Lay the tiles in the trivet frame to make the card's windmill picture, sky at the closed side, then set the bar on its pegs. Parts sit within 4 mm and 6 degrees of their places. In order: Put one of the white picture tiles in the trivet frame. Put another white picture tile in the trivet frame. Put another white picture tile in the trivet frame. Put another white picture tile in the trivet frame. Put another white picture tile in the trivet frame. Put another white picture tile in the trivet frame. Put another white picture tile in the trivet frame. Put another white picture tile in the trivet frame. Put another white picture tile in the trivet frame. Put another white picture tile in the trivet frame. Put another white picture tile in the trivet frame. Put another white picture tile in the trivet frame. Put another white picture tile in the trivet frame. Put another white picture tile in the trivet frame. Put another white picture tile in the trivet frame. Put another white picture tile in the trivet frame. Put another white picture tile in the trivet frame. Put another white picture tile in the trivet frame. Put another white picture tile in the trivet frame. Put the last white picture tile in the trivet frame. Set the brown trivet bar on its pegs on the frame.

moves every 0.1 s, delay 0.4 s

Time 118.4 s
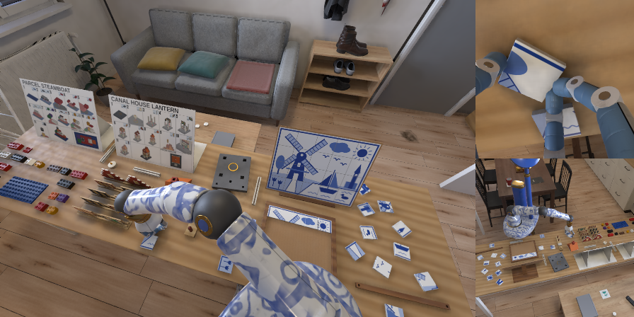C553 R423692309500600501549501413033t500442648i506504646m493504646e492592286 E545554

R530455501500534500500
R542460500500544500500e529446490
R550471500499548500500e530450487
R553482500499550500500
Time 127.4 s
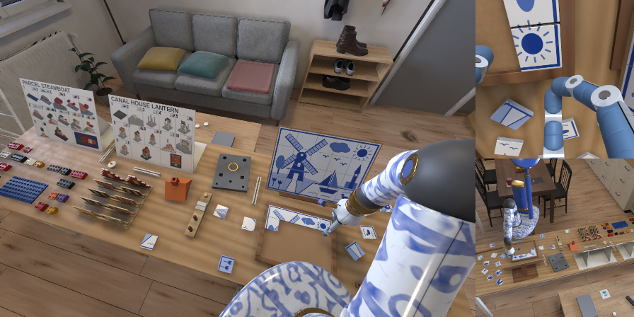C553 R602680311505600504583493556040t500429647i506502645m493502646e567549280 E545554

R561500517500522502500
R561500519500521501500
R560500521500519501500
R559501521501518501500
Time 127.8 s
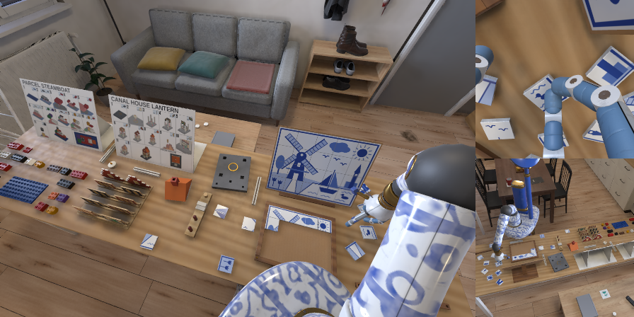C553 R626680314503600501596497528040t500429647i506502645m493502646e576556284 E545554

R553503519501515500500
R543506516501511500500
R524512510501507500500
R509517504
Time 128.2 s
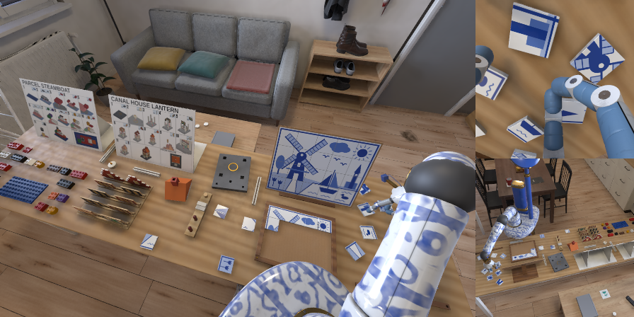C553 R655680323500600499600500495040t500429647i506502645m493502646e593577290 E545554

R501512502
R500505501501500499500
hold
R499499500
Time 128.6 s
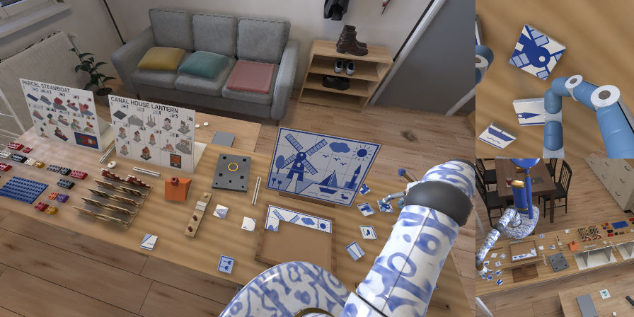C553 R667684327498600499599501483040t500429647i506502645m493502646e602591289 E545554

hold
R500501500
R502506501
R503511502500500501500
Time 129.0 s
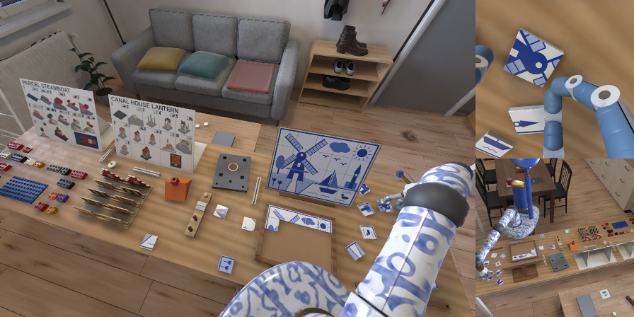C553 R667687328499600500599501483040t500429647i506502645m493502646e603593289 E545554

R503512502
R501511500
R500507500
R500505500
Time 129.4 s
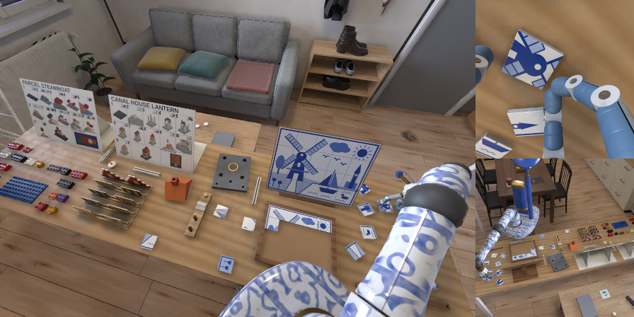C553 R667688328499600500599501483040t500429647i506502645m493502646e603594289 E545554

R500502500
hold
hold
Rt500507501
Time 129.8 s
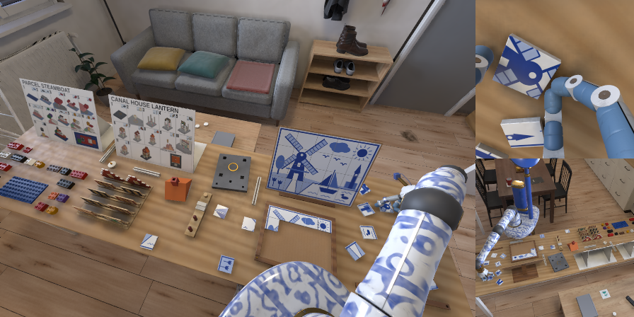C553 R668692328498600500599502483040t500429647i506502645m493502646e605598289 E545554

hold
Rt500507501
Rt500507501
Rt500507501
Rt500507501
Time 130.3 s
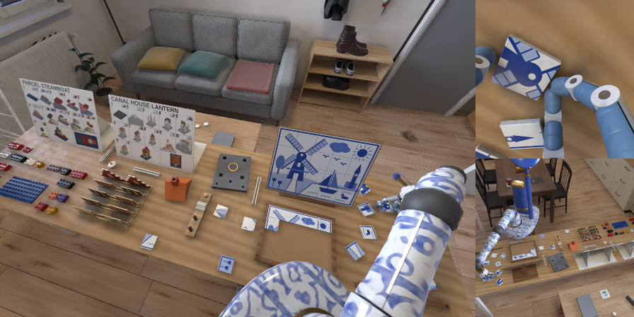C553 R668693328499600500599501483037t500433647i506501645m493502646e605598289 E545554

Rt500507501
Rt500507501
Rt500506500
Rt500506500
Ri496498498
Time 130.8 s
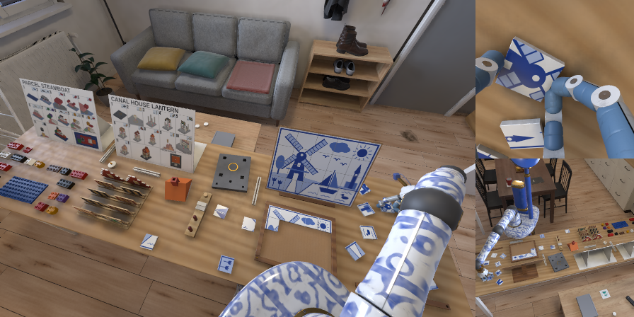C553 R668692328499600500599502483033t500440648i506502645m494503646e605598289 E545554

hold
R499499500
R496491499500499500500
R490482498500497500500
R474476495500488500500
R458476491500478500500
R445482488499469500500e464446500
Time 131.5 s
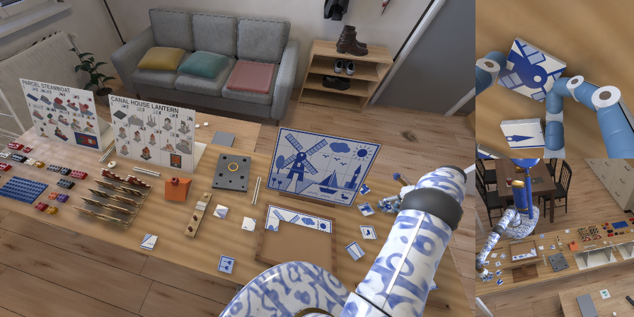C553 R668692328499600500599502483033t500441648i506503645m494504646e605598289 E545554

R439489487499463501500e464452496
R437494487499459501500
R436496487499457501500
R436497486499456501500
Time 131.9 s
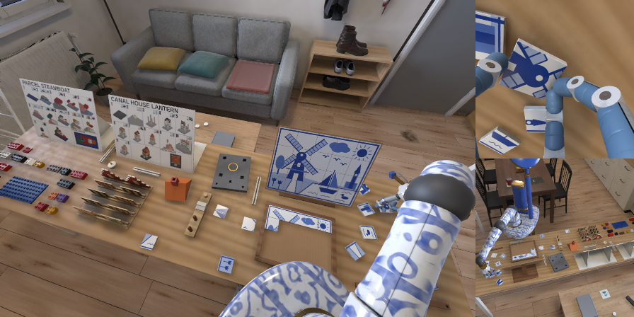C553 R654683326499600501600501506032t500443648i506504646m493503646e593576290 E545554

R436499486499457501500
R436499487499461501500
R436499487499466500500
R436500487499476500500
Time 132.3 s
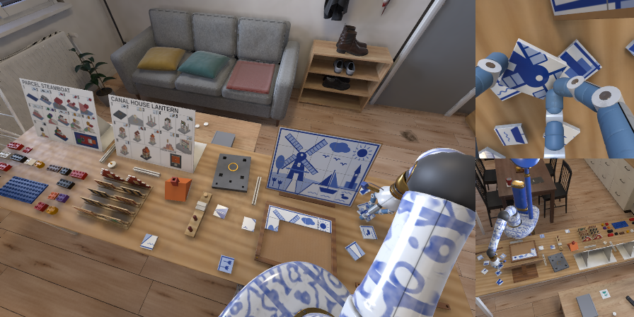C553 R631681321499600500583501555032t500443648i506504646m493503646e583563287 E545554

R437500487499487501500
R437500487499494501500
R437501487
R437501487500500501500
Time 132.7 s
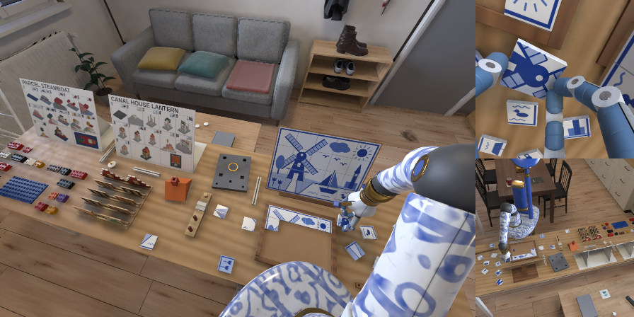C553 R600680315501600499535501593032t500443648i506504646m493503646e569549280 E545554

R439501487
R445503488
R454505491
R469509496
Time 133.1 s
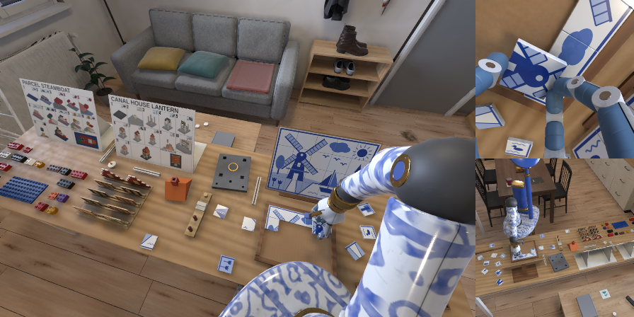C553 R577680310500600498528501596032t500443648i506504646m493503646e559545278 E545554

R483512500
R494508501
hold
hold
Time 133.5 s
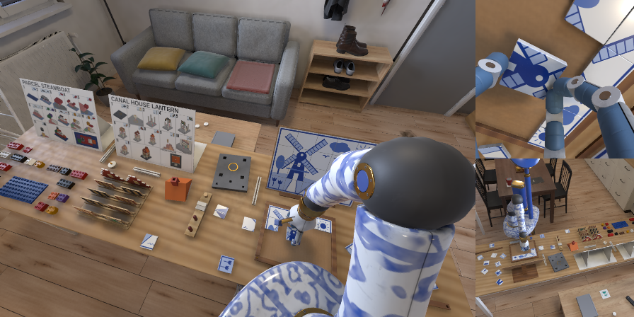C553 R552682305500600499528501596032t500443648i506504646m493503646e544544277 E545554

hold
R500499503504500499500
R500499504507500498500
R501501505508500498500
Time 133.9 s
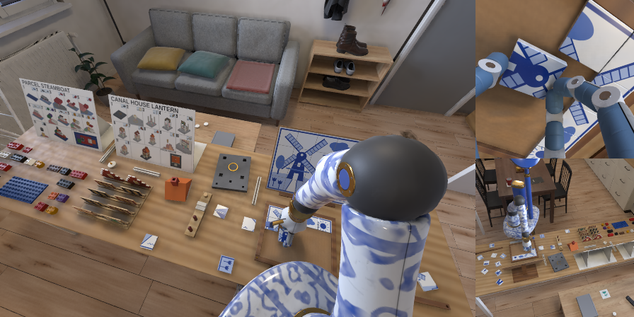C553 R549685305500600499528501596032t500443648i506504646m493503646e544546279 E545554

R501504505506500498500
R501505503504500499500
R499504502
R499503502
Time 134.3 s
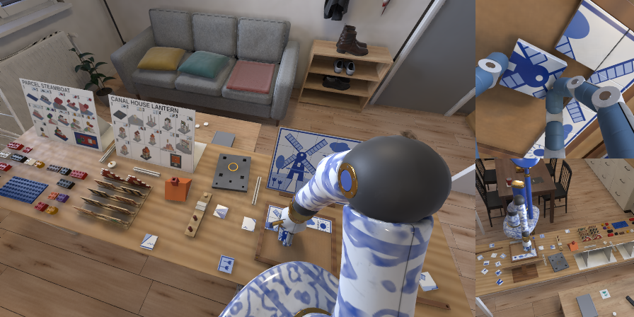C553 R549685306501600504528496596032t500443648i506504646m493503646e544545278 E545554

R497502501
R498502500
R499502500
R500502500
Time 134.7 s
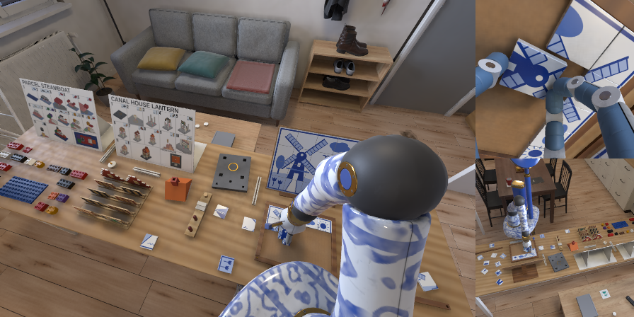C553 R549687308503599510528490596032t500443648i506504646m493503646e544546280 E545554

Rt500502500
hold
hold
Rt500494499m504498498
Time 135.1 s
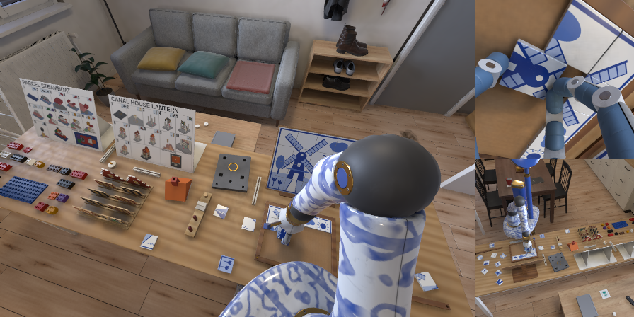C553 R548688308503599510528490596032t500443648i506504646m493504646e544547280 E545554

hold
Rt500494499
Rt500494499
Rt500494499
Rt500494499
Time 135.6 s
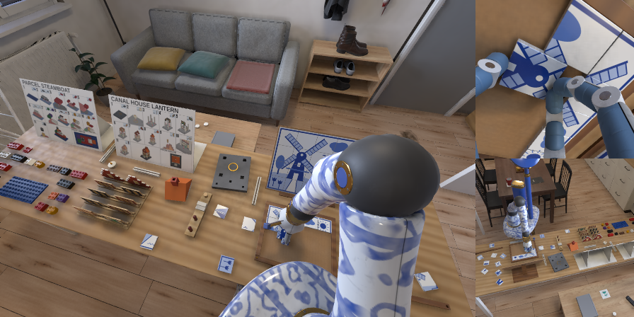C553 R548688308503600509528490596033t500441648i506503645m493503646e544547281 E545554

Rt500495499
hold
Rt500498500
Rt500501501
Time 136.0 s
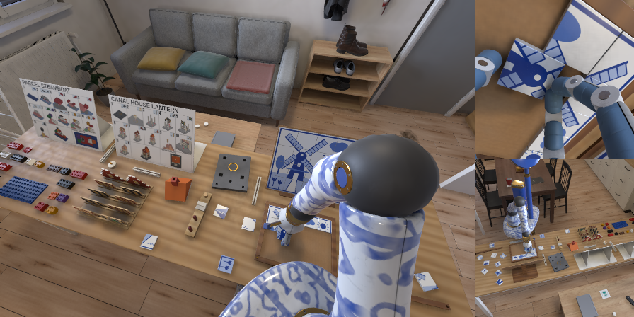C553 R548688308503600510528490596036t500436647i506502645m493502646e544547281 E545554

Rt500503502
hold
Rt500502501
Rt500499501
Rt500497500
R501500502t500495499
R501499503t500494499
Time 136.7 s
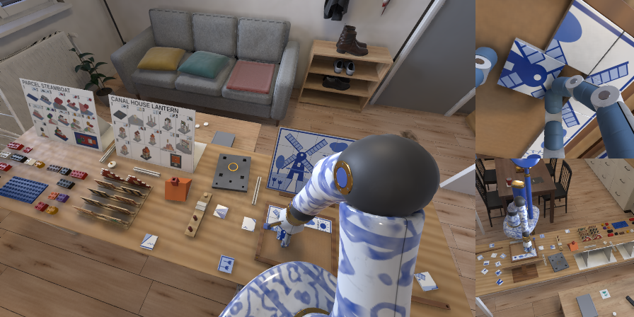C553 R548688308503600509528490596038t500432647i506502645m493502646e544547281 E545554

R501496504503500499500t500494499
R502495506505500499500t500495499
R503496510t500498499
R504498514t500502500
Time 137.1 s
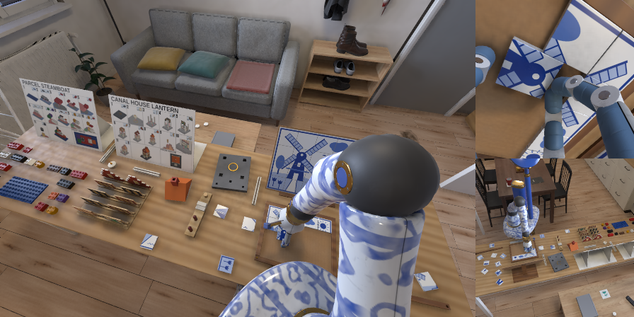C553 R549688309503600509528490596041t500428647i506502645m493502646e544547280 E545554

R503500515t500504501
R502500513
R502500509t500502500
R501500506
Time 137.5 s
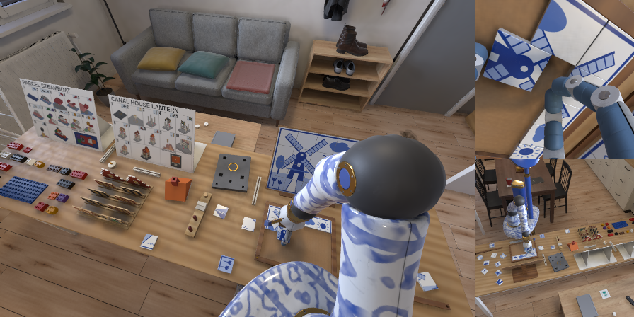C553 R550686313504599514528486595043t500425646i506502645m493502646e544546280 E545554

R501500503
hold
hold
hold
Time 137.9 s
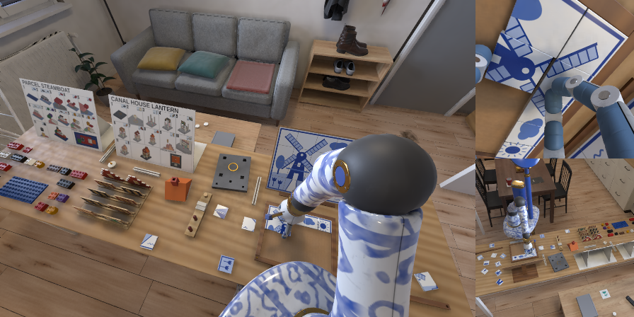C553 R551686317504599514528486595041t500428647i506502645m493502646e544547281 E545554

R499499497
R499497494
R503490495
R511482497500503500500t500501500
R530480499500516500500
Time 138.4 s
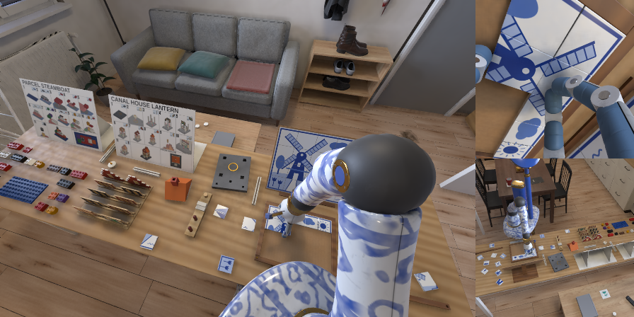C553 R551686317504599514528486595041t500428646i506502645m493502646e544547281 E545554

R546482499500529500500
R555487500500539499500
R557492500500545499500
R554495500500548499500e493510513
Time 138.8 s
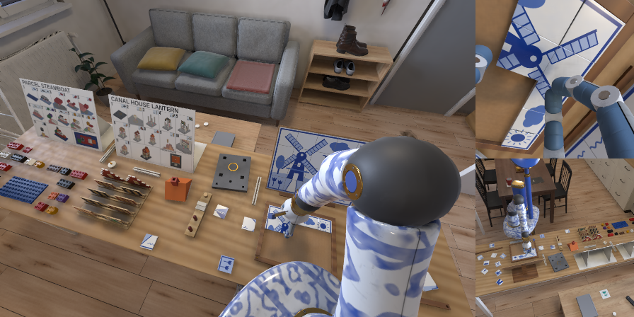C553 R557680316505599514537485592040t500429646i506502645m493502646e545543276 E545554

R552496500500548499500e491514518
R550496501500547498500
R549496501500547498500
R548496501500548499500
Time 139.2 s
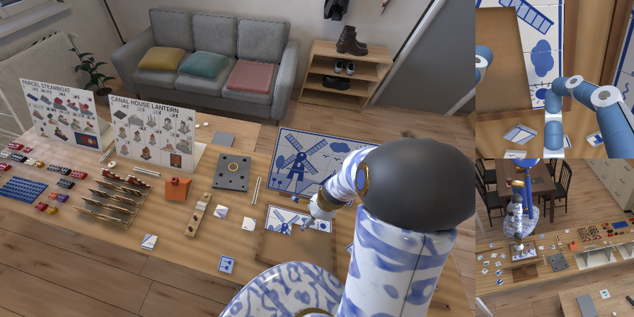C553 R577676315511599509579486560040t500429646i506502645m493502646e547543276 E545554

R548496501500548499500
R549495501500547499500
R551495501499547499500
R554496502499547499500
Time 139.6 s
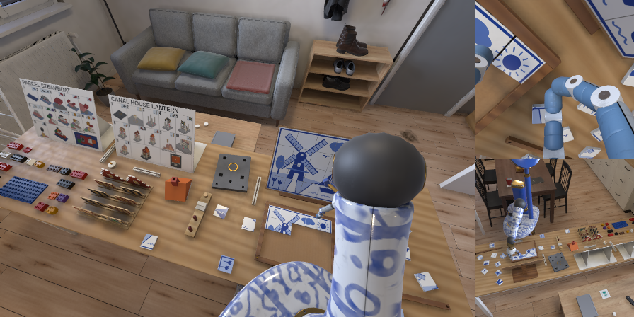C553 R599674315515599499599485494040t500429646i506502645m493502646e545550284 E545554

R556499504500546499500
R552505507500540499500
R544510510500532499500
R528515510500520499500
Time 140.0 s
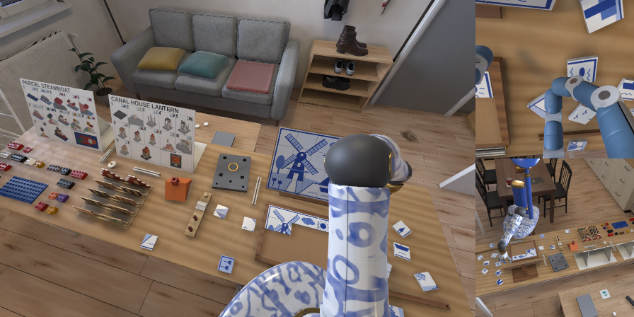C553 R620672315511599488571484431040t500429646i506502645m493502646e550562295 E545554

R514516507501510499500
R505510504
hold
hold
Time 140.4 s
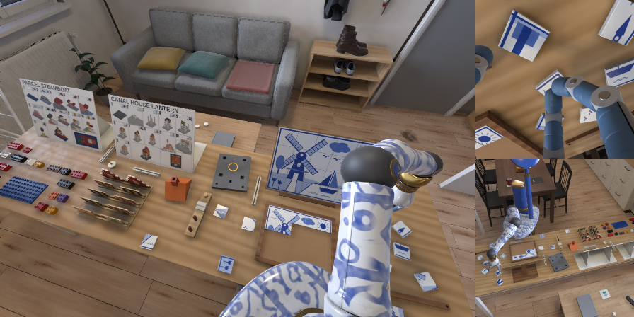C553 R640675318504598482525482405040t500429646i506502645m493502646e567578302 E545554

R500500499500500500500
hold
R499501500
R493507501497498499500
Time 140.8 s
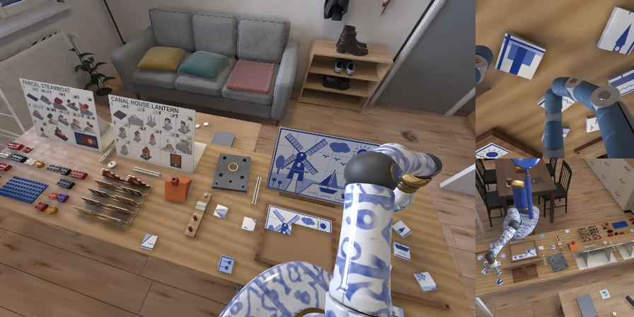C553 R642679320503599483520483404040t500429646i506502645m493502646e571584303 E545554

R489514501495496498500
R491517502495497498500e490516508
R496516501497499499500e496516506
R499513500
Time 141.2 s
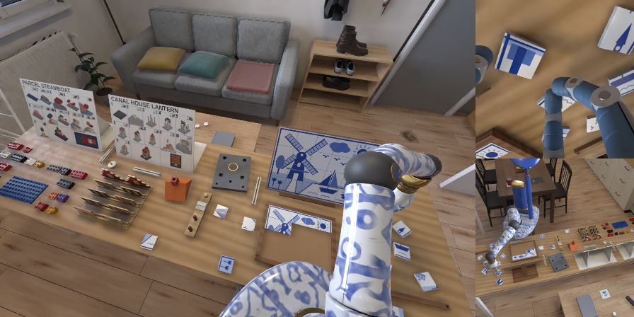C553 R642679320503598483520482404040t500429646i506502645m493502646e571584304 E545554

R500509499
R500505498
R501503496
R502501493
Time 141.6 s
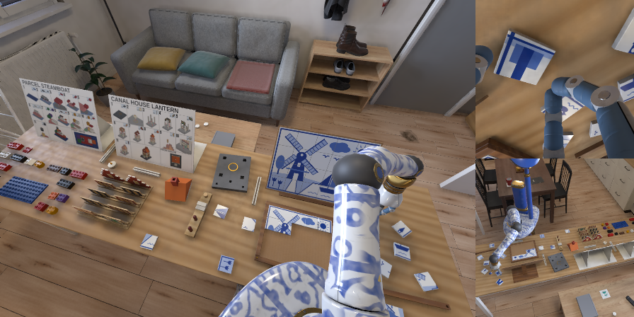C553 R639686320506597477523476406040t500429646i506502645m493502646e568590306 E545554

R503500490
R503500489
R503500489
R503500490
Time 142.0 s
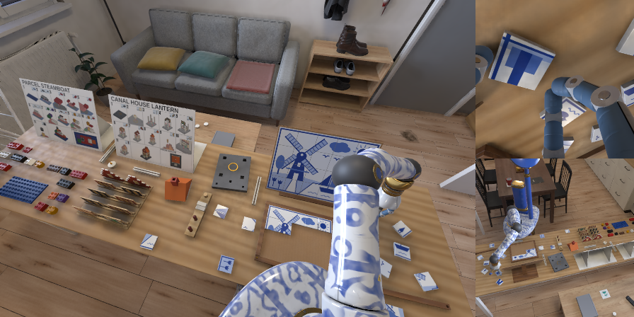C553 R639688319506597477523476406040t500429646i506502645m493502646e568591306 E545554

R502499491
R501499495
R500500499499500500500
R500500502
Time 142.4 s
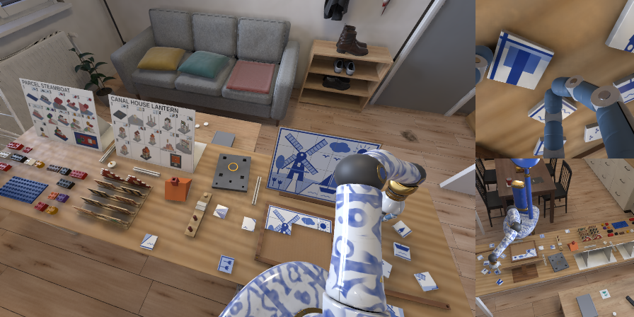C553 R641688314506597477523476406040t500429646i506502645m493502646e569589306 E545554

R499497504
R500490505
R502484509501500500500
R506483523504497501500
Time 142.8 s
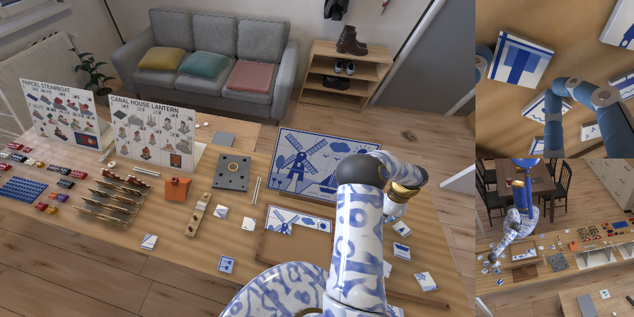C553 R641688312506597476523476406040t500429646i506502645m493502646e569589306 E545554

R509486537508495503500
R512492546511492504500
R513499549513491504500
R511506545513492504500
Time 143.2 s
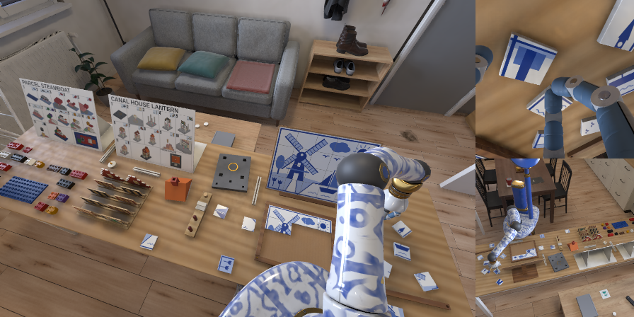C553 R642683318506598479525478406040t500429646i506502645m493502646e570587305 E545554

R509511537511494504500
R506513526507496503500
R504513516
R502508508
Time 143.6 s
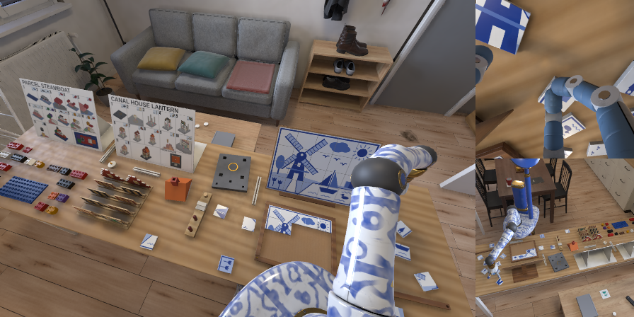C553 R646681336502600493535493407040t500429646i506502645m493502646e577589303 E545554

hold
hold
R499500500
R499501500
